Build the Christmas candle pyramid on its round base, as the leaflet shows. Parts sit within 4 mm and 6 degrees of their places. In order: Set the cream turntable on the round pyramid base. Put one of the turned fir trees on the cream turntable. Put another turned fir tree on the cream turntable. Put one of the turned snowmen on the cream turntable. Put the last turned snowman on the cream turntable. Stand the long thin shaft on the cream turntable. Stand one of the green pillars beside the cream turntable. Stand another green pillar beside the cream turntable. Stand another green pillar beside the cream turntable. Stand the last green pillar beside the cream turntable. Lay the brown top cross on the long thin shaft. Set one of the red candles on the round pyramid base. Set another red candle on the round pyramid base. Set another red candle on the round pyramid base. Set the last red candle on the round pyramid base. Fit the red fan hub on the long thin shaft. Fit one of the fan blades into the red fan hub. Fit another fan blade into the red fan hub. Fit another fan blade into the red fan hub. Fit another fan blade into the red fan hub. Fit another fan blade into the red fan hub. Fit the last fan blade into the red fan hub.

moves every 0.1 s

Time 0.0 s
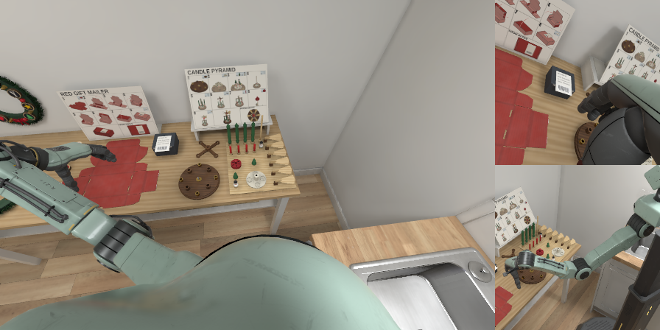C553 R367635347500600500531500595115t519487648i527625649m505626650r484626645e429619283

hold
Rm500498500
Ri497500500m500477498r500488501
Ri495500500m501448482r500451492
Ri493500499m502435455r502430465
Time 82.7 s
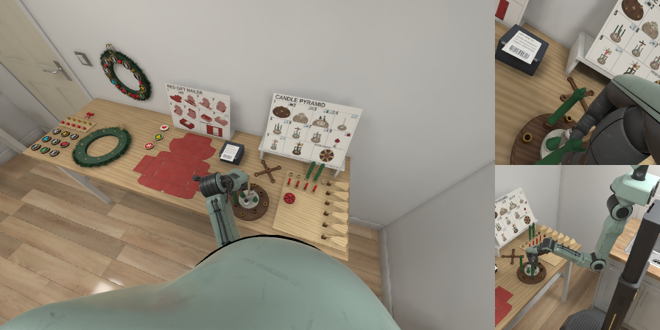C553 R488687359500600500555500583006t519537648i521571650m508554575r487552567e501663257

hold
Rt504520494i503482494
hold
hold
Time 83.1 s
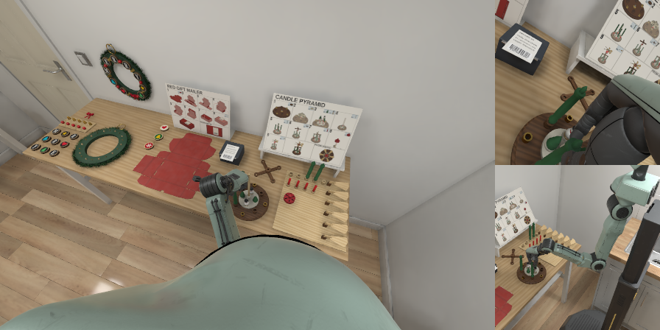C553 R488688359500600500555500583006t520538648i521571650m508554575r487552567e501663256

R500499500t501510497i501490497
Rt499500500i500499500
R500499500t499499500i500500499
Rt500499500
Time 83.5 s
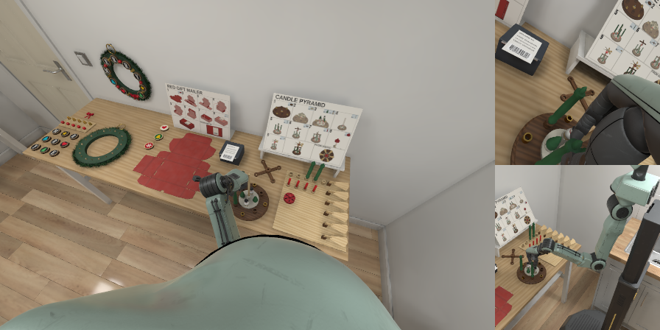C553 R488688359500600500555500583009t519535649i521573650m508554575r487552567e501663257

Rt500499500i500500499
Ri500501500
Rt500496499i499505500m500500501r500500501
Rt500492500i499511500m500500502r500498505
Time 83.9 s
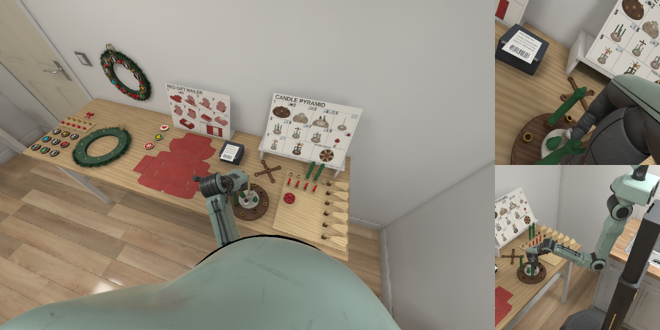C553 R488687359500600500555500583013t519533648i521575650m508554576r487552568e501663257

Rt500494500i499508500m500498508r500497508
R500499500t500498500m500498510r500497508
R500493500t500502500m500497507r500499506
R500485500m500499505r500500504
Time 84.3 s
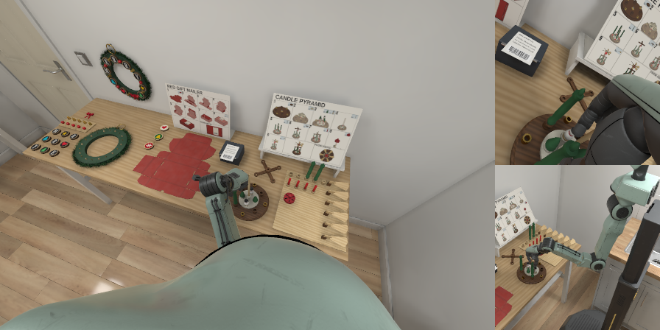C553 R488685359500600500555500583018t519530648i520582650m508551585r487548577e501663257

R500480500m500500503r500500503
R501477500
R502473502m499501502
R504469507t500497500i500502500m499501502
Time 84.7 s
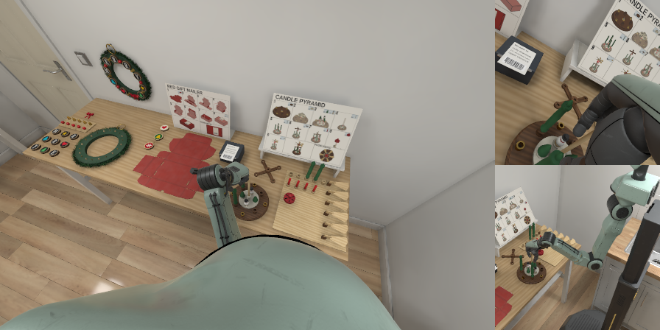C553 R488674360500600500555500583018t520530648i520582650m508552588r487548579e499662262

R512467518
R522468529
R530476535
R536486538
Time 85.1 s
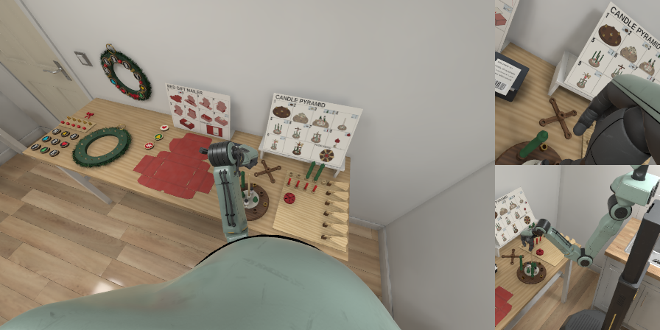C553 R499662373500600500555500584022t519528649i520584650m508552589r487548579e498659277

R540494537
R542499534
R544504531
R546507529
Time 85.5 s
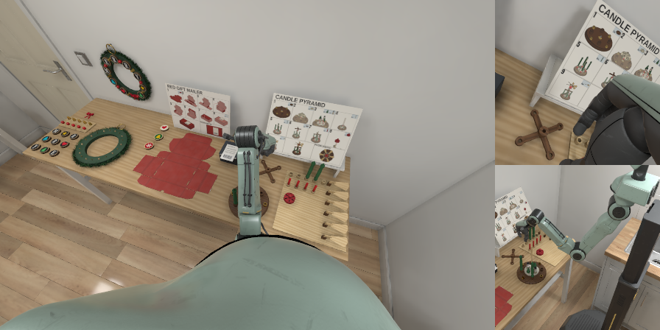C553 R518662387500600499555501584022t519527649i520584650m508552589r487548579e504654289

R548510526
R549512523
R549513519
R550513516
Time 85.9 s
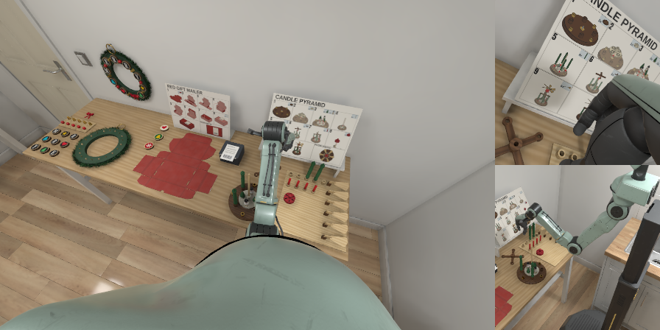C553 R539667397500600499555501584022t519527649i520584650m508552589r487548579e512651295

R551515513
R552515511
R552516507
R552516504
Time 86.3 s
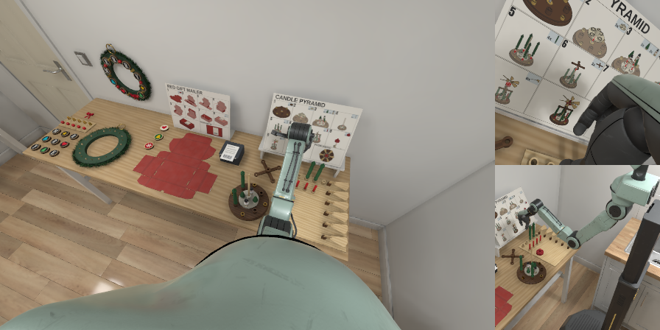C553 R562674401500600499555501584022t519527649i520584650m508552589r487548579e522648298

R552517500
R551516497
R542514495
R532511495
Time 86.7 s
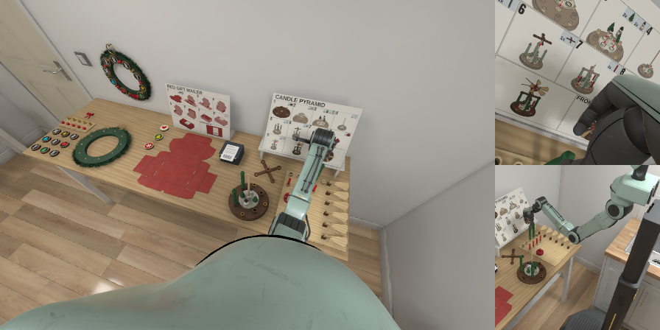C553 R582680400500600499555501584022t519527649i520584650m508552589r487548579e531645299

R517506496
R504502498
hold
hold
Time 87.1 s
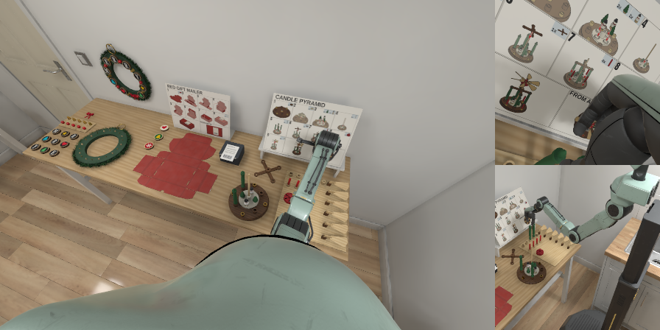C553 R585680399500600500555500584022t519527649i520584650m508552589r487548579e533645298

R500512500
R501523500t500502500i500498500
R501525500t500505500i500495500
R501520500t500505500
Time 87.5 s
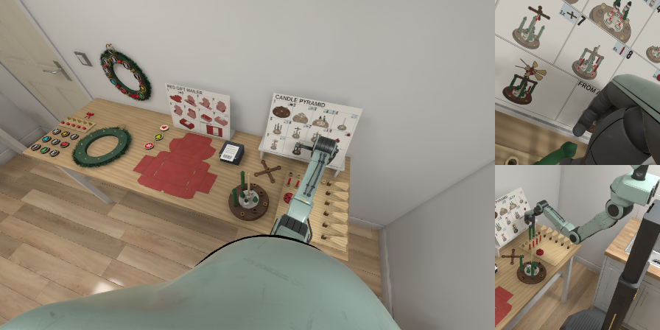C553 R585689399500600500555500584018t520530649i520582650m508552589r487548579e532646297

R500512500t500504500i500495500
Rt500504500i500495500
Ri500495500
Rt500504500i501495500
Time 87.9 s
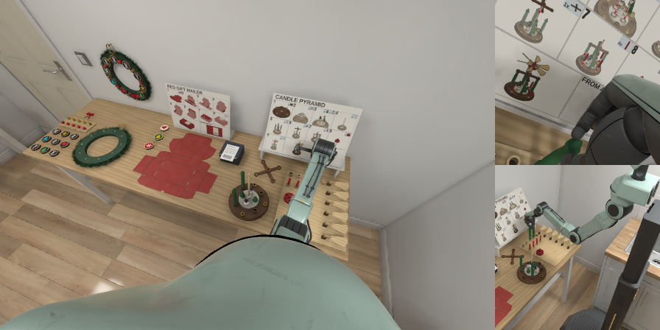C553 R585691399500600500555500583010t520535649i521576650m508552589r487548579e532646297

Rt500504500i501495500
Rt500504500i501495500
Rt499500500i500499500
Rt501507498i501492497m500500498r500500499
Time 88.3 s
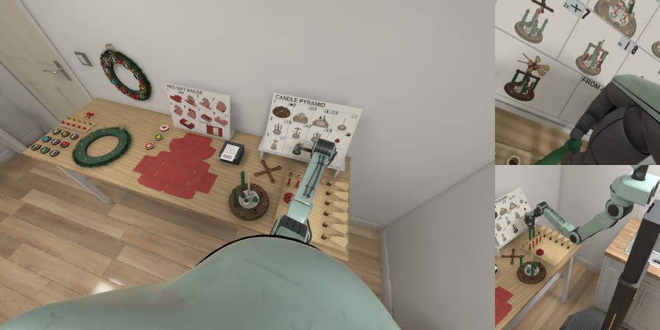C553 R585691399500600500555500583008t519536649i521573651m508552589r487548579e532646297

R500495500t501514496i502486495m500500496r500500496
R500490500t502519494i503482493
R500486500m500500496r500500496
R500486500t502519494m500500496r500500497
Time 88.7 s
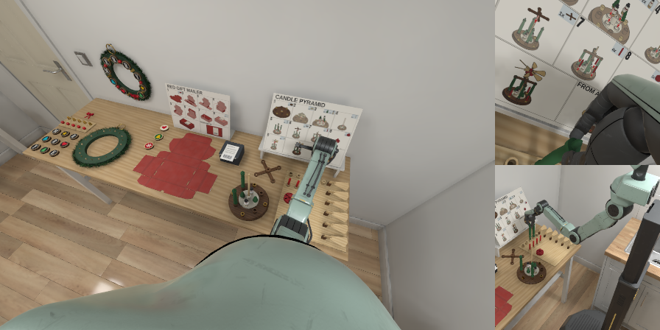C553 R585687399500600500555500583005t520538648i522572650m508553585r487548575e533646297

R500491500i502483494r500500497
Rm500500496r500500497
Rm500500496r500501497
hold
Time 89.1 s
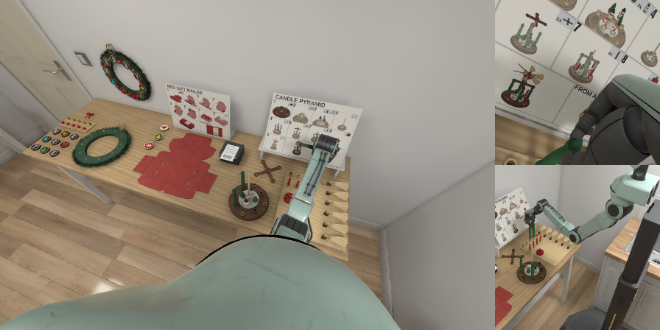C553 R585685399500600500555500583005t519538648i521572650m508553580r487549571e533645297

R498499500m500500497r500501497
R491496501m500501497
R481494502
R468493502m500501498r500502499
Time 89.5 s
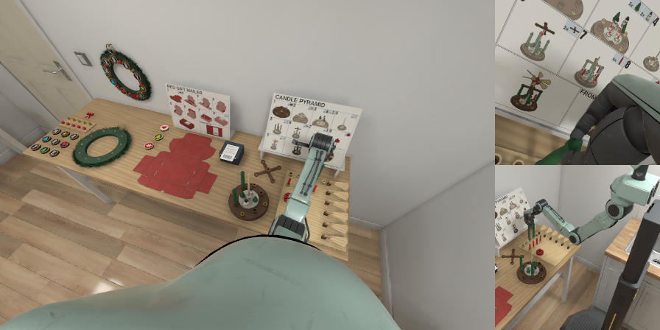C553 R579683400500600500555500583006t519538648i521572650m508554577r487550569e531646297

R457494500
R453495497
R452496493
R453497490
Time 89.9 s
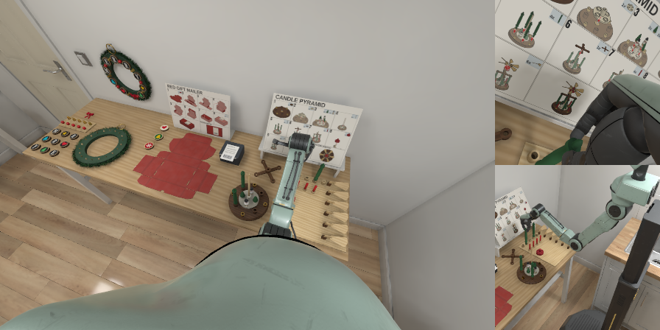C553 R559681398501600500555499583006t519538648i521572650m508554576r487552568e522651293

R454497487
R455497483500500501500
R456498479
R458499476
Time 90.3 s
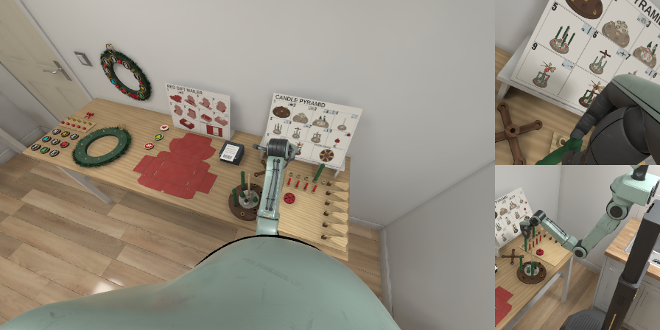C553 R539680390500600501555499583006t519538648i521572650m508554576r487552568e513656285

R460499473
R462500470
R466502470
R475504474
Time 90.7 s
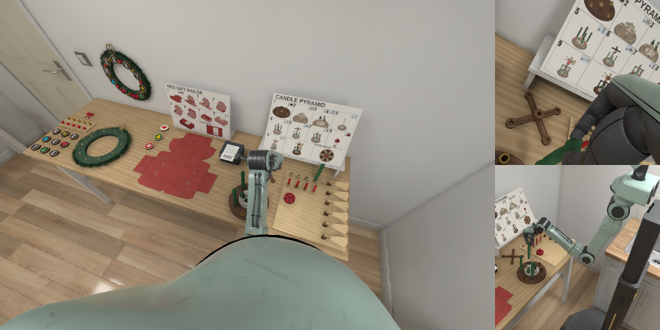C553 R523680377500600501555499583006t519538648i521572650m508554576r487552568e507660273

R484505481
R492504490
hold
hold
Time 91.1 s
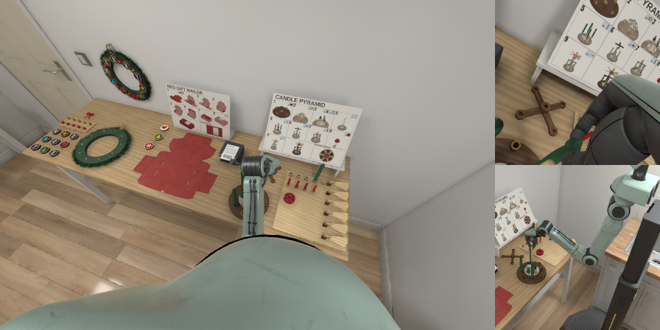C553 R520681374500600501555499583006t519538648i521572650m508554576r487552568e505661268

hold
hold
R500501499
R500502499
R500503500
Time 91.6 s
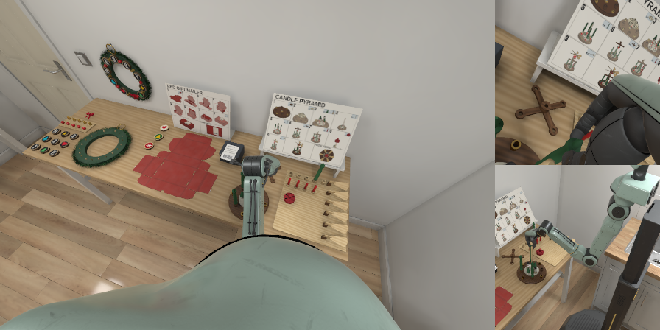C553 R520682373500600500555500583006t519538648i521572650m508554576r487552568e506661268

R500503500
R500503500
R500502500
R500503500
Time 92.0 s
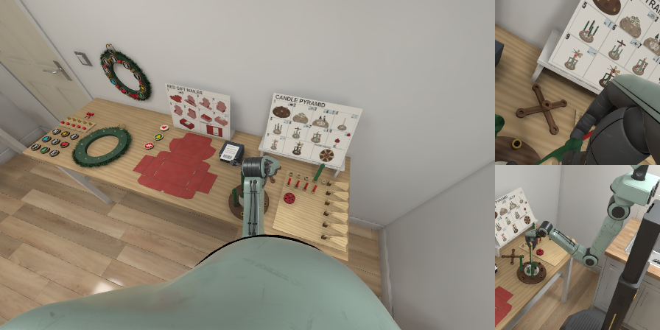C553 R520683373500600500555500583006t519538648i521572650m508554576r487552568e506661267

R500504500
R500505500
R500505500
R500505500
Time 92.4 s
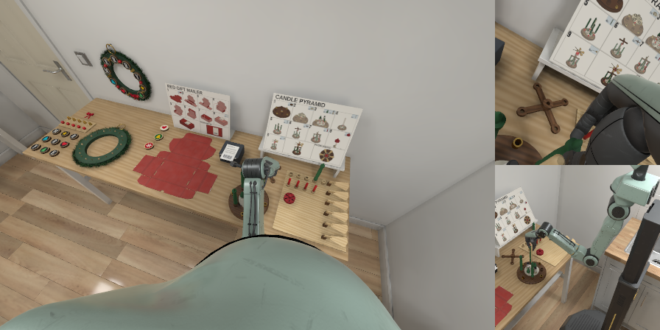C553 R520685373500600500555500583006t519538648i521572650m508554576r487552568e505662266

R500505500
R500505500
R500504500
R500503500
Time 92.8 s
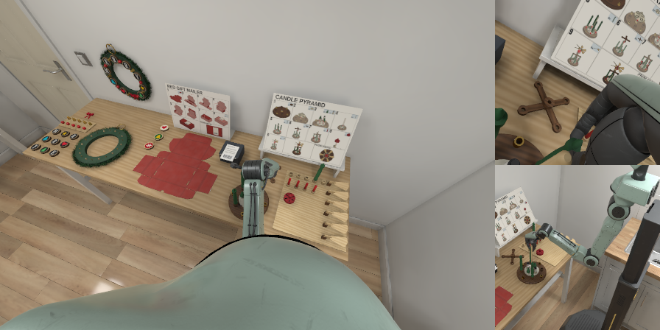C553 R520687374500600500555500583006t519538648i521572650m508554576r487552568e505662266

hold
Rt504518494r499500499
hold
Rt502514496i502487496
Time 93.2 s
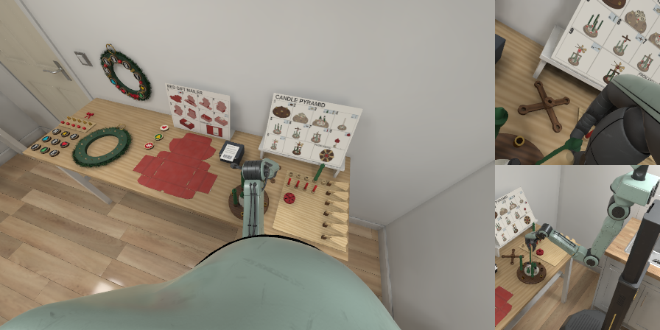C553 R520688374500600500555500583006t520538648i521572650m508554576r486552567e505662265

R500499500t500505499i501496499r501500500
R500498500t499500500i500501500r501500501
Rt499499500
hold
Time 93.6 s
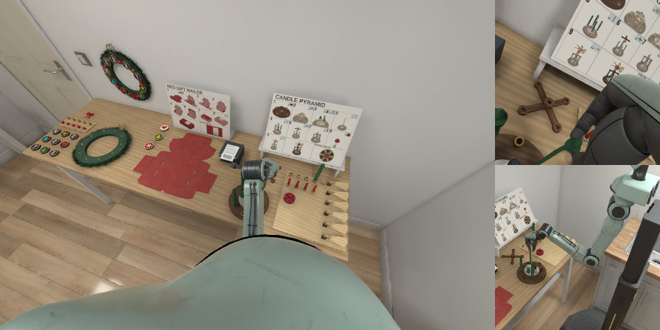C553 R520687374500600501555500583008t520537648i521574650m508554576r487552568e505662266

Rt500499500i500500499
Rt500497500i500502500
Rt500493500i499508500m500499503r500499503
R500499500m500498505r500498507
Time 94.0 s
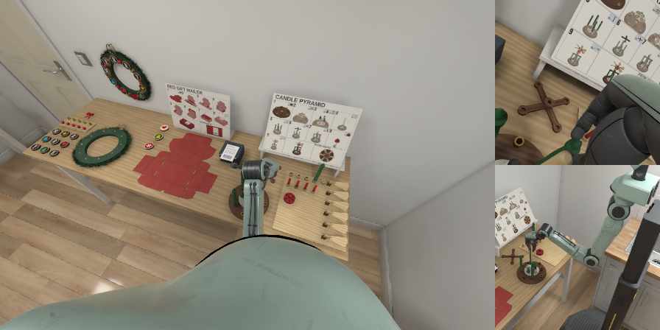C553 R520687374500600500555500583013t519533649i521577650m508554576r487551569e505662266

R500493500t500497500i499505500m500499509r500497508
R500485500m500501506r500498507
R500480500m500500504r500499505
R502479500m500500503
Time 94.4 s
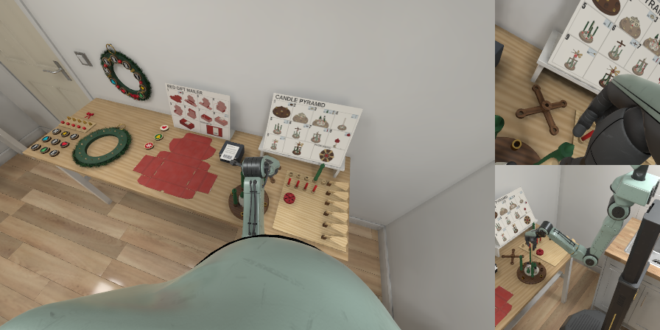C553 R520682374500600501555500583018t519530648i520582650m508553584r487548578e506661268

R512487503m500500503
R523496507t500498500i499502500m500500503
R535500511500500500500t500497500i499503500m500500503
R544501514
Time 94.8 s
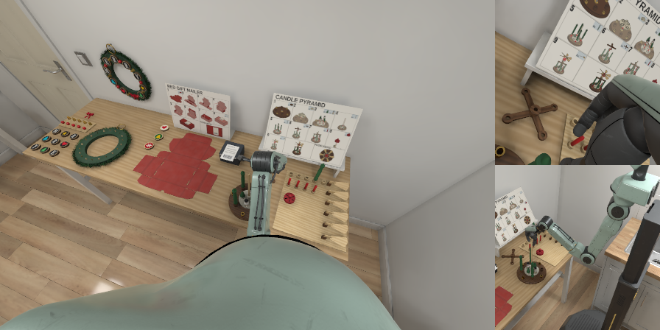C553 R530678376500600501555500583020t519529649i520584650m508552588r487548579e508660272

R548501514t500499500i500501500m500500502
R548501514
R548501514
R548501514
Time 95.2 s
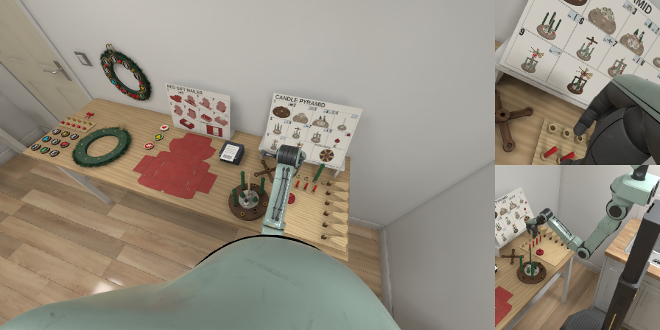C553 R551679383499600500555500583022t519528649i520585650m508552590r487548579e515657280

R548501514
R549501515
R548502515
R548502514
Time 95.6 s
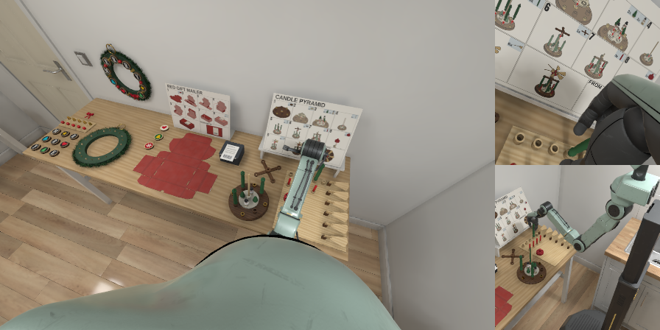C553 R572680389499600500555500583022t519528649i520585650m508552590r487548579e525652288

R548501514500500499500
R546501514
R538501512
R528501509
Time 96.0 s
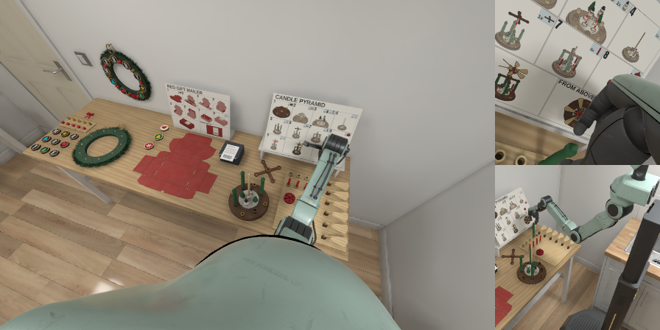C553 R592680394499600500555501584022t519528649i520585650m508552590r487548579e536645296

R515500504
R504500501
hold
hold
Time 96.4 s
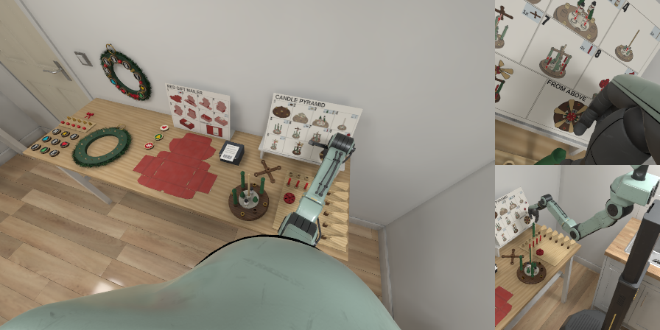C553 R596681396500600500555500583022t519528649i520585650m508552590r487548579e538643298

hold
R500511500
R501522500t500502500i500498500
R500525500t500505500i500495500
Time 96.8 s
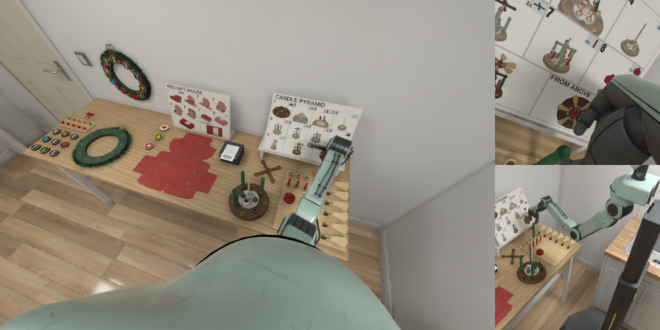C553 R596685396500600500555500583022t519528649i520585650m508552590r487548579e538644297

R500521500
R500512500t500504500i500495500
R500504500t500504500i501495500
Ri501495500
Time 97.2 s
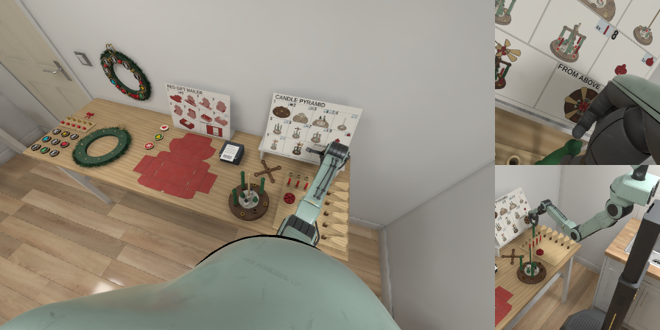C553 R596691396500600500555500583013t519533649i520579650m508552590r487548579e537644296

Rt500504500i501495500
Rt500504500i500495500
Rt500504500i500495500
Rt500499500i500499500
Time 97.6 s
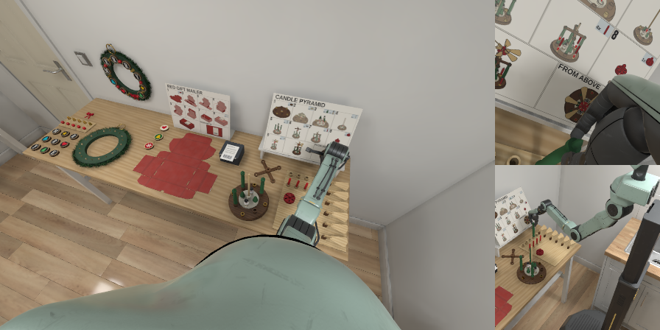C553 R596691396500600500555500583007t520537649i521574651m508552590r487548579e537644296

R500499500t500507498i501493498m500500498r500500499
R500494500t501514496i502486495m500499496r500500497
R500489500t502519494i503482493r500500496
R500486500m500500496
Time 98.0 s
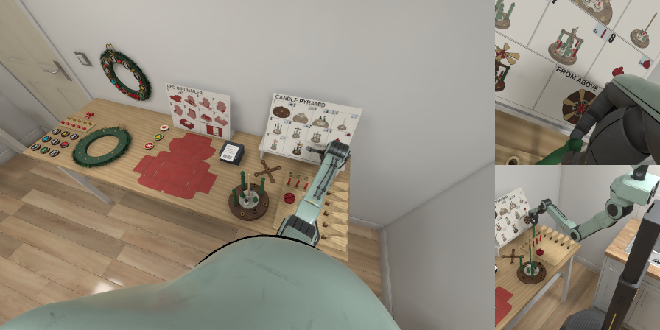C553 R596689396500600500555500583005t519538648i521572650m508552586r487548577e537644296

R500487500t502519494i503483494m500500496r500500497
R500491500m500500496r500500497
Rm500500496r500500497
Ri503482494m500500496r500501497
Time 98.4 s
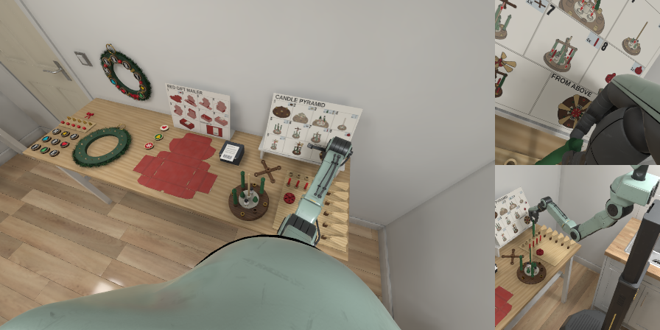C553 R596685396500600500555500583005t519538648i522572650m508552582r487548573e538644297

Rm500500496r500501497
R499498500
R496487498m500501497r500501497
R491475495
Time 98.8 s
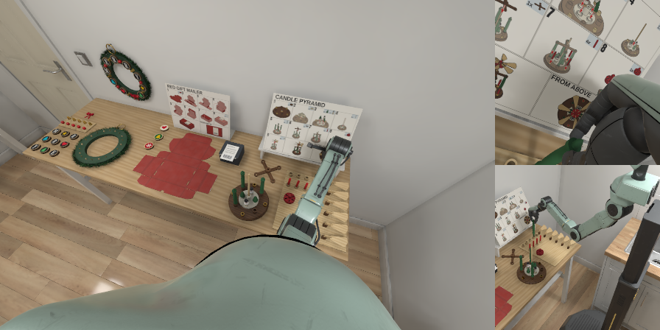C553 R595683395500600500555500583005t519538648i522572650m508552578r487550570e537644297

R480471488
R467474482m500501499r499502499
R459481478
R455489476
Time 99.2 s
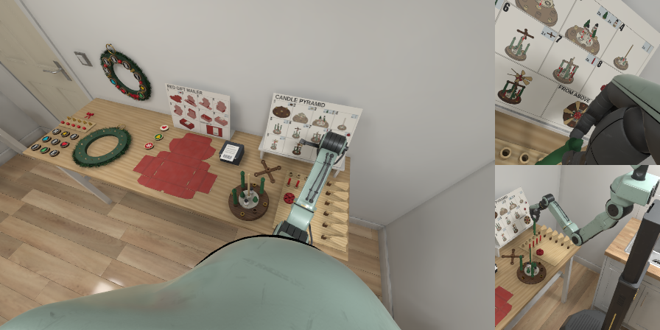C553 R583672389501600501555499583006t519538648i522572650m508554576r486552567e531649292

R454496474499500500500
R454500474
R453502475
R453504475
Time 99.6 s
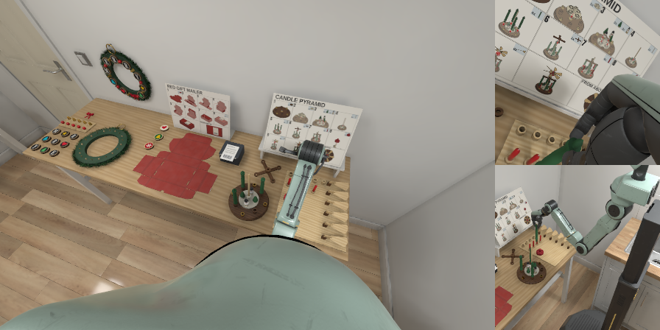C553 R562671378501600501555498583006t519538648i522572650m508554576r486552567e520656281

R454505474
R453507474
R453508475500500501500
R454509475t503518495
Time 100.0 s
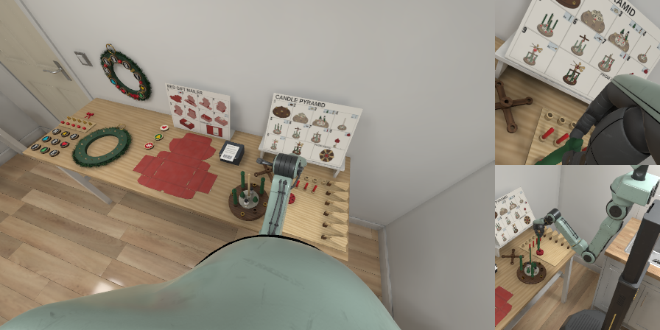C553 R542673367501600501555498583006t519538648i522572650m508554576r486552567e510661267

R454509475
R454510475
R455511475
R458512476
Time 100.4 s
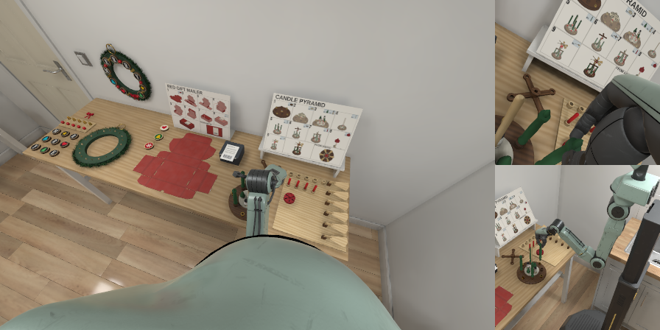C553 R522677356501600502556498583006t520538648i522572650m508554576r486552567e505664253

R466512481500499500500
R476511487
R487507494
hold
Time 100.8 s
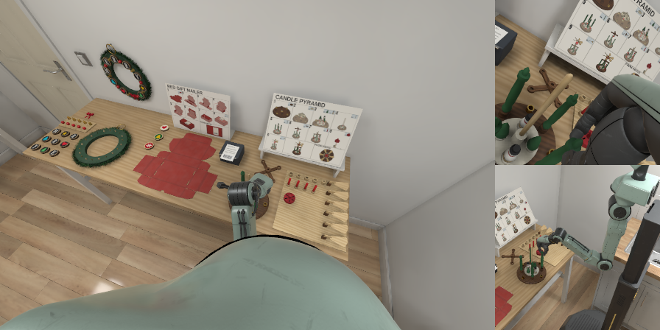C553 R511682350502600502555497584006t520538648i522572650m508554576r486552567e505664245

R500500500
hold
hold
R500501500
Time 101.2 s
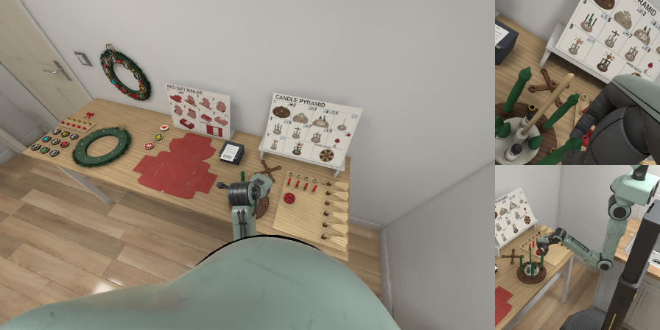C553 R511682350501600502555498584006t520538648i522572650m508554576r486552567e505664245

hold
R500502500
R500503500
R500503499
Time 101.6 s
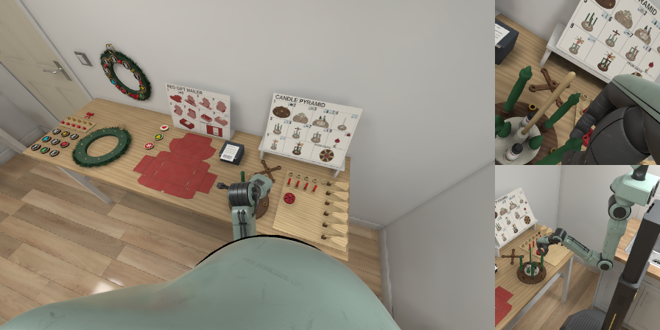C553 R511683350501600502555498584006t520538648i522572650m508554576r486552567e505664244

R500503499
R500504500
R500504500
R500505500
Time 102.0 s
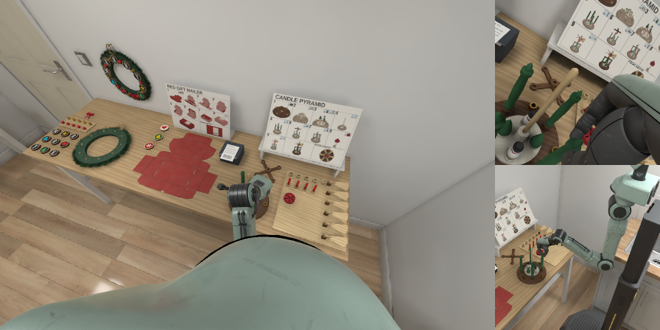C553 R511684350501600501555498584006t520538648i522572650m508554576r486552567e505664243

R500505500
R500505500t504518494
R500505500
R500505500
